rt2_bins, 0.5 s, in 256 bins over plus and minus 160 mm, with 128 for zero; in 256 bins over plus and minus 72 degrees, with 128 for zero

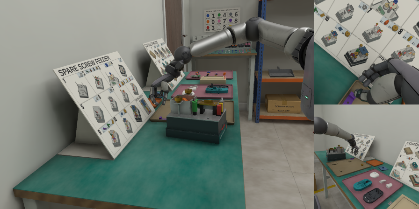R 566 -211 76, -8 34 -94, 100 5 -7, 13, tips 12 26 105, 20 51 105, 5 52 105, -8 34 55. Base. Camera 311 701 369, 27 -91 -30, -96 -26 -6

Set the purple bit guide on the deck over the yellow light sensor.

0 128 128 119 128 128 128 215 128 128 128 128 128 128 128 128 128 128 128 128 128 128 128
